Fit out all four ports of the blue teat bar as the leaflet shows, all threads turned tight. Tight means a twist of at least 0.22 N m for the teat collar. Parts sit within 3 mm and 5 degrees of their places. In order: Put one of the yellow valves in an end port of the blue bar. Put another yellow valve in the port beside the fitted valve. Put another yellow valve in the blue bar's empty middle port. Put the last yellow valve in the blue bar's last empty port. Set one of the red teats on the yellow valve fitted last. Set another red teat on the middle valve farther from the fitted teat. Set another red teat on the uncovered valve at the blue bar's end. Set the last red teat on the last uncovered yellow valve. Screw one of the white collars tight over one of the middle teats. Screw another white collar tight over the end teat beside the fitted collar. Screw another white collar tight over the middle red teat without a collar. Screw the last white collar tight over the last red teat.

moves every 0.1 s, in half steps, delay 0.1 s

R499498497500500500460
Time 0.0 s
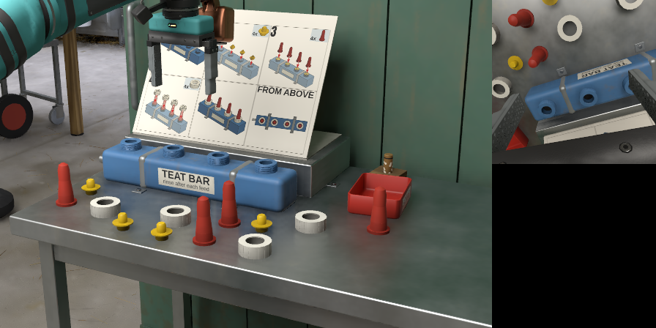C519 R471582600500600500416500555110

R497508492500492500460
R494522483500478500460
R487546467500458500464
R481570450502438501500
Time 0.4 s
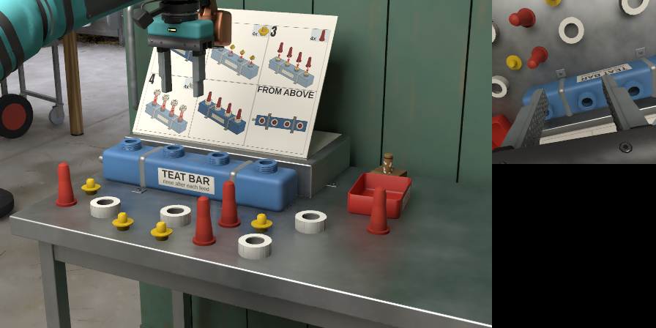C519 R471584599500600500412500548047

R478590435500426500500
R476602430500420500500
R475608428500420500500
R475610428502418501500
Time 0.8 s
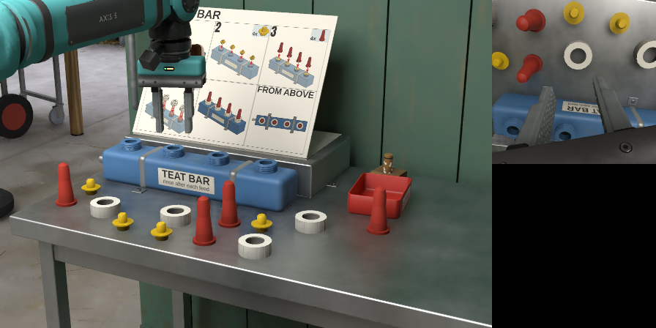C519 R467601588500600500400500505040

R476608430502418501500
R478604437500418500500
R483592450500428500500
R488572465500442500500
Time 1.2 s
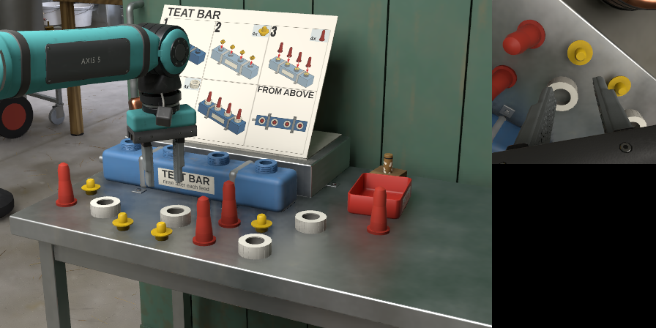C519 R463620577500600500410500456040

R493546480500462500500
hold
hold
hold
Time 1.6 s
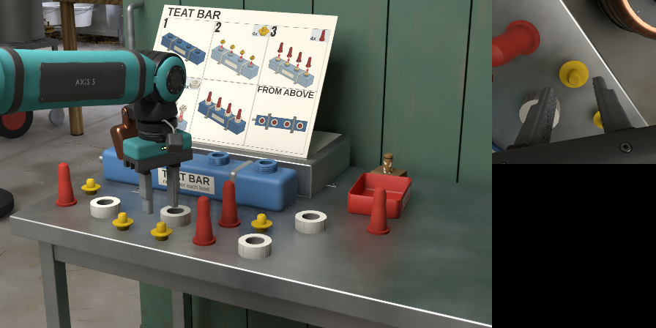C519 R462628573500600500422500438040

hold
hold
hold
R499496497
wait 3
R498514499
R498530499
